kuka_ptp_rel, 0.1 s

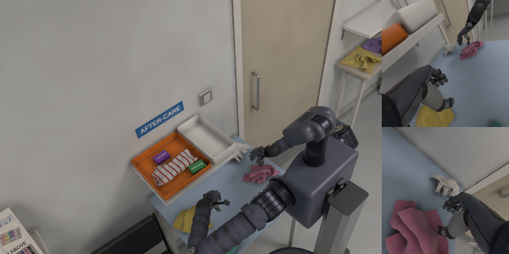R joints 49 41 -97 87 7 -45 90, 526 -208 57, 4 -1 -100, 100 0 4, 46, tips 15 16 124, 22 77 126, 4 77 125, -13 78 122, -28 80 110. L joints 26 68 -61 115 71 -29 -1, 403 205 193, -8 -21 -97, -74 67 -9, 43, tips 15 -18 124, 21 -76 125, 4 -76 125, -13 -77 122, -28 -79 109. Torso joints 881. Base. Camera -385 778 1763, 60 -37 -71, -63 -77 -13

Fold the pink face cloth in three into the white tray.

R: PTP_REL {A1 1.38, A2 0.35, A3 -2.04, A4 -0.62, A5 0.44, A6 3.60, A7 -1.67}
R: GRIP(46.2)
L: PTP_REL {A1 0.03, A2 0.02, A3 0.01, A4 0.02, A5 0.05, A6 -0.04, A7 -0.01}
